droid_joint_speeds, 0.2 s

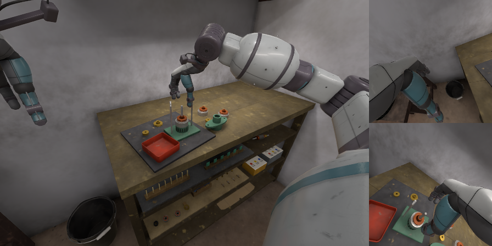R joints -1 85 55 118 70 -78 40, 624 -557 181, 2 -1 -100, 96 -28 2, 77, tips 21 9 153, 33 106 155, 9 106 154. L joints 141 20 -80 103 70 -96 81, 721 -110 283, 0 0 -100, -100 0 0, 119, tips 22 14 152, 30 -130 154, 6 -130 154. Torso joints 278. Camera 233 -71 449, 52 -67 -53, -79 -61 0

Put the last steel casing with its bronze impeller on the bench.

[-0.08, -0.07, -0.14, 0.05, -0.15, 0.17, 0.05, 0.35, 0.000, 0.000, 0.000, 0.000, 0.000, 0.000, 0.000, 0.000, 0.000, 0.00, -0.01, 0.00, 0.00, 0.00, 0.00, 0.00, 0.00, 0.000, 0.000, 0.000, 0.000, 0.000, 0.000, 0.000, 0.000, 0.000, 0.000]
